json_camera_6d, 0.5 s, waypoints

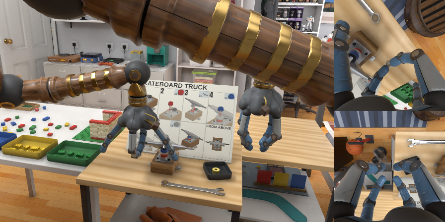R 277 99 879, -2 94 33, -52 -29 80, 36, tips 0 -27 179, 28 0 179, 0 28 179, -28 0 178. L -97 148 971, -2 94 34, -19 33 -93, 10, tips 0 15 163, 126 0 172, 0 -15 163, -127 0 172. Base. Camera 543, 2 -94 -34
{"right": {"position": [0.277, 0.099, 0.879], "rotation": [-0.855, 0.161, -0.492, -0.518, -0.294, 0.804], "gripper": 0.036, "thumb": [0.000, -0.027, 0.179], "index": [0.028, 0.000, 0.179], "middle": [0.000, 0.028, 0.179], "ring": [-0.028, 0.000, 0.178]}, "left": {"position": [-0.097, 0.148, 0.971], "rotation": [0.982, 0.082, -0.168, -0.186, 0.326, -0.927], "gripper": 0.010, "thumb": [0.000, 0.015, 0.163], "index": [0.126, 0.000, 0.172], "middle": [0.000, -0.015, 0.163], "ring": [-0.127, 0.000, 0.172]}, "base": [0.000, 0.000, 0.000]}

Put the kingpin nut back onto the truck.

{"right": {"position": [0.276, 0.099, 0.879], "rotation": [-0.855, 0.161, -0.492, -0.518, -0.295, 0.803], "gripper": 0.036, "thumb": [0.000, -0.027, 0.179], "index": [0.027, 0.000, 0.179], "middle": [0.000, 0.029, 0.179], "ring": [-0.028, 0.000, 0.179]}, "left": {"position": [-0.054, 0.102, 0.971], "rotation": [0.914, -0.120, 0.388, 0.406, 0.314, -0.858], "gripper": 0.000, "thumb": [0.000, 0.012, 0.161], "index": [0.126, 0.000, 0.172], "middle": [0.000, -0.011, 0.160], "ring": [-0.127, 0.000, 0.172]}, "base": [0.000, 0.000, 0.000]}
